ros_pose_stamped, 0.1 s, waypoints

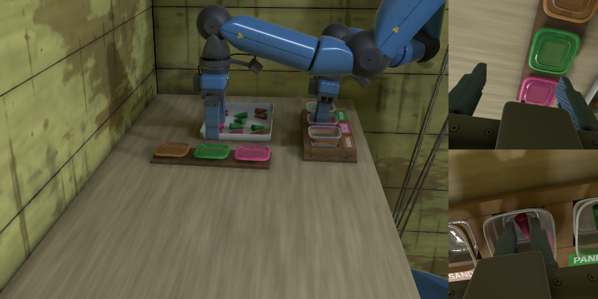R 357 -19 37, 12 0 -99, 1 -100 1, 21. L 600 215 107, 0 0 -100, 0 -100 0, 94. Base. Camera 444 1363 520, 11 -92 -38, -99 -12 -1
right_pose: {position: {x: 0.3569, y: -0.0191, z: 0.0369}, orientation: {x: 0.998, y: 0.007, z: 0.060, w: 0.002}}
right_gripper: {position: 0.0209}
left_pose: {position: {x: 0.6001, y: 0.2152, z: 0.1065}, orientation: {x: 1.000, y: -0.002, z: -0.001, w: 0.002}}
left_gripper: {position: 0.0938}
base: {forward: 0.0000, left: 0.0000, turn_left: 0.000}

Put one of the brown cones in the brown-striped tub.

right_pose: {position: {x: 0.3735, y: -0.0163, z: 0.0834}, orientation: {x: 0.998, y: 0.007, z: 0.059, w: 0.001}}
right_gripper: {position: 0.0249}
left_pose: {position: {x: 0.6000, y: 0.2153, z: 0.1065}, orientation: {x: 1.000, y: -0.006, z: 0.000, w: 0.001}}
base: {forward: 0.0000, left: -0.0002, turn_left: 0.000}
